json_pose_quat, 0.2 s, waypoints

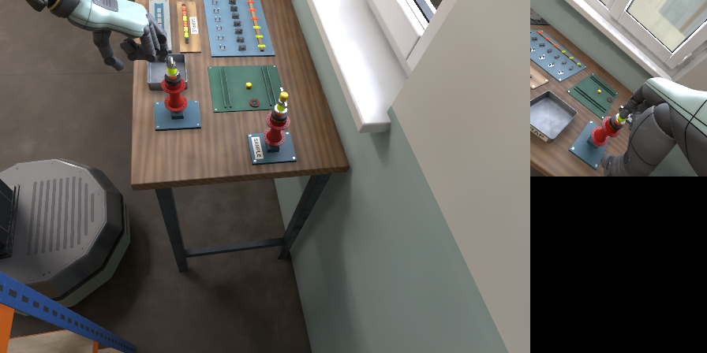R 480 -54 954, 14 0 -99, 99 1 14, 44, tips 17 13 145, 18 100 146, 8 52 90, -14 49 80. Base. Camera 529 -666 1467, 23 48 -85, 96 -24 13
{"arm": {"position": [0.480, -0.054, 0.954], "rotation": [0.049, 0.702, 0.709, 0.048], "gripper": 0.044, "thumb": [0.017, 0.013, 0.145], "index": [0.018, 0.100, 0.146], "middle": [0.008, 0.052, 0.090], "ring": [-0.014, 0.049, 0.080]}, "base": [0.000, 0.000, 0.000]}

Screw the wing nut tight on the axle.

{"arm": {"position": [0.510, -0.045, 0.953], "rotation": [0.047, 0.699, 0.711, 0.048], "index": [0.019, 0.098, 0.146], "middle": [0.008, 0.052, 0.089], "ring": [-0.014, 0.048, 0.079]}}
